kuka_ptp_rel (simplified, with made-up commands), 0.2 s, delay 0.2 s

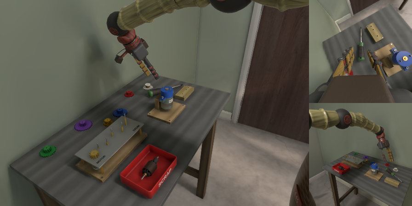R joints 22 64 18 31 -32 75 121, 721 -433 125, -28 -43 -86, -75 66 -8, 48. Torso joints 260. Camera 440 419 550, 26 -80 -55, -96 -29 -3

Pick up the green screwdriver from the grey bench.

PTP_REL {A1 -0.06, A2 1.61, A3 -0.02, A4 -0.80, A5 -0.94, A6 -0.35, A7 1.47}
